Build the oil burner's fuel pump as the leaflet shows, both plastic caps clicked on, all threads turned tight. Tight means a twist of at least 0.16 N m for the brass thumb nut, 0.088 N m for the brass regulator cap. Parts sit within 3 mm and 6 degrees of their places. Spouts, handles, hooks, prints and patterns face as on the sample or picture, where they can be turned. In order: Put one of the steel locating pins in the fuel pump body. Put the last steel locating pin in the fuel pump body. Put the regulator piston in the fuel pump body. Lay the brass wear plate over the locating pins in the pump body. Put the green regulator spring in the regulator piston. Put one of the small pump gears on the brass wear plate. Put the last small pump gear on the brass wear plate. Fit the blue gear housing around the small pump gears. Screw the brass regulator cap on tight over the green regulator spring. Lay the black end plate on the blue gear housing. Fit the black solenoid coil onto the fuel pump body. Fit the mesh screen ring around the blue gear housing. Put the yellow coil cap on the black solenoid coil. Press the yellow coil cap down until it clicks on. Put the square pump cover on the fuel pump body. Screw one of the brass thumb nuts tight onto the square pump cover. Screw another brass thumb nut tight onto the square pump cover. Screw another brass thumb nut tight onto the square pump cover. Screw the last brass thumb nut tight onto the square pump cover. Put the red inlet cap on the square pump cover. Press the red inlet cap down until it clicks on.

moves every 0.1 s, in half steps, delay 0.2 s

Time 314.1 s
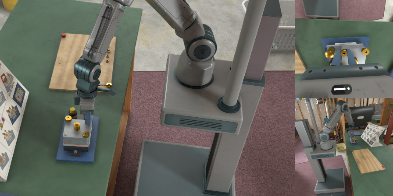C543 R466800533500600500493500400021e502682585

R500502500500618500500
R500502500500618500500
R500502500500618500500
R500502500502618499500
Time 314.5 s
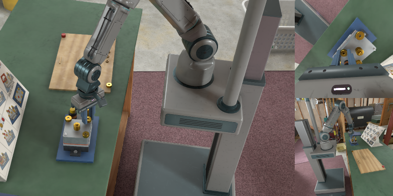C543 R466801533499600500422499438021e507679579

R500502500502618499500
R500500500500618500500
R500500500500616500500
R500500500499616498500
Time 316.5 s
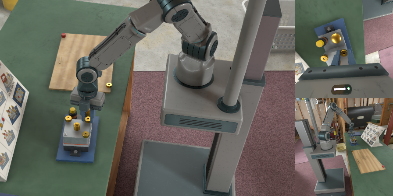C543 R466801533500600500595500468021e529682545

R499502498499618498500
R499502498499610498500
R499502498499572498500
hold
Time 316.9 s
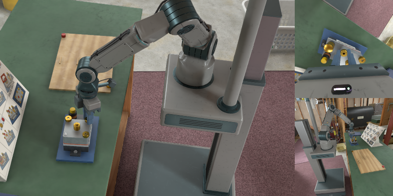C543 R466801533499600500541500409021e534686536

hold
hold
R499502498500492500510
R499502498500480500500
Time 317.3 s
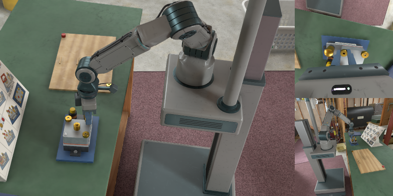C543 R466801533499600500520500402021e536689533

R501502502499444498500
R499502504499408498500
R499502503500388500500
R500502500501384502500
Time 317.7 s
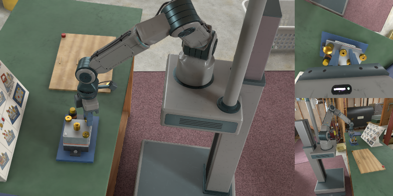C543 R466800533500600500544500410031e535687535

R502502499498382501500
R501502502498382501500
R501502502500384500500
R500502500500384500500
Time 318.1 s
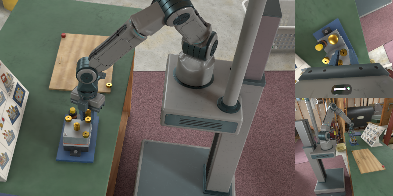C543 R466801533500600499596500471031e530683543

R500502500500382500500
R499500503500382500500
R501502502500384500500e487488530
R500502500498384501500
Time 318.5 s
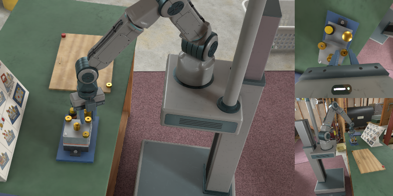C543 R466801533500600500586500551031e525680550

R500502500498384501500
R500502500500384500500
R502502499500382500500
R500502500500382500500
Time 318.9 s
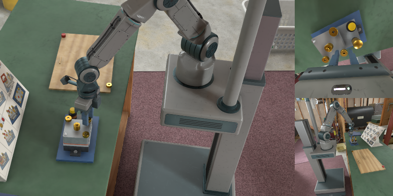C543 R466800533500600500522500598031e522678557

R499500503500384500500
R501502502500384500500
R500502500500384500500
R500502500498384501500
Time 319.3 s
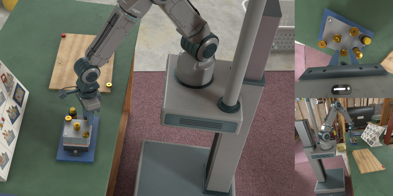C543 R466800533500600501444500583031e517678563

R500502500498382501500
R500502500500382500500
R500502500500384500500
R500502500500384500500e485500529
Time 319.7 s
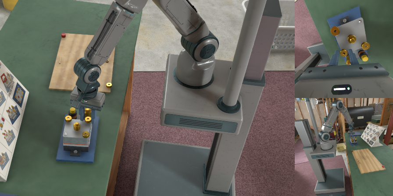C543 R466800533500600500401500514031e513678570

R501502502500384500500
R501504502500382500500
R500504500498384501500
R500502500498384501500
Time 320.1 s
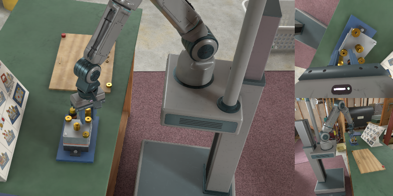C543 R466800533500600500422500438031e509679576

R500502500500384500500
R500502500500382500500
R500502500500382500500
R501502502498384501500
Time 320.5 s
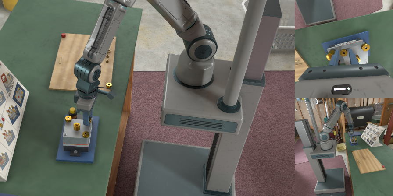C543 R466801533500600500493500400031e504681583

R503504501500384500500e480514533
R500504500500392500500
R500502500500430500500e482516528
hold
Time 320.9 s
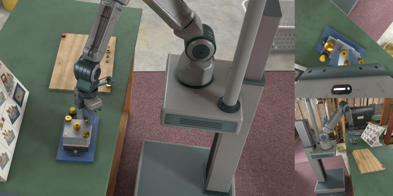C543 R466801533500600500568500427031e499684590

hold
hold
R501502497500500500480
R500502500
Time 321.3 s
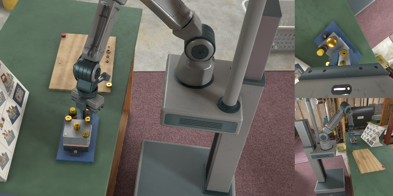C543 R466801533500600500582500442031e496686594

hold
hold
R500502500500508500500
R500502500500546500500
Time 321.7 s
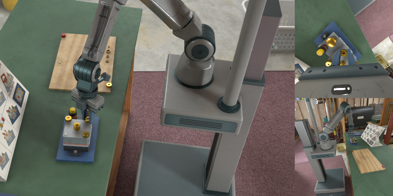C543 R466801533500600500582500442021e496686593

R500502500500588500500
R500502500500612500500
R500502500500618500500
R500502500500618500500
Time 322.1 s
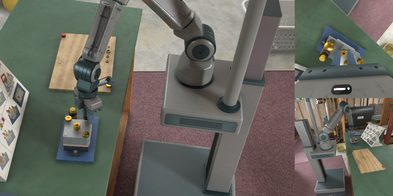C543 R466801533500600500553500415021e498685591

R500502500500618500500
R500502500500618500500
R500502500500618500500
R500502500500618500500
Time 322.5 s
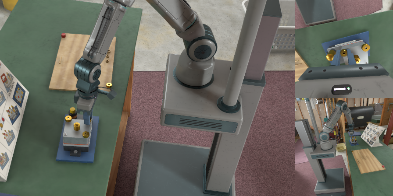C543 R466801533500600500473500404021e503681584

R500502500500618500500
R500502500500618500500
R500502500502618499500
R501502502502618499500
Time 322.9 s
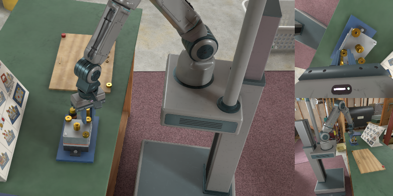C543 R466801533499600500411499455021e508679577

R501502502500618500500
R501502502500618500500
R501502502499618498500
R501502502499616498500e526498465
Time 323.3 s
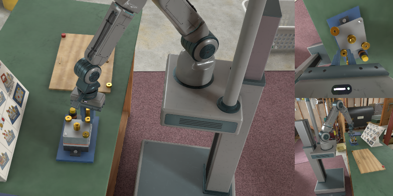C543 R466801533499600500407499536021e513678570

R500502500499616498500
R500502500499618498500
R502502499499618498500
R502502499499618498500
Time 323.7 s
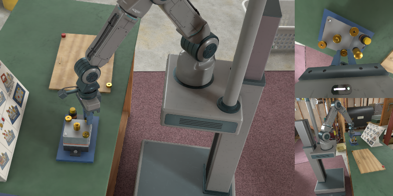C543 R466801533500600500462500593021e517678563

R502502499499618498500
R502502499499618498500
R502502499501616497500
R502502499501616497500
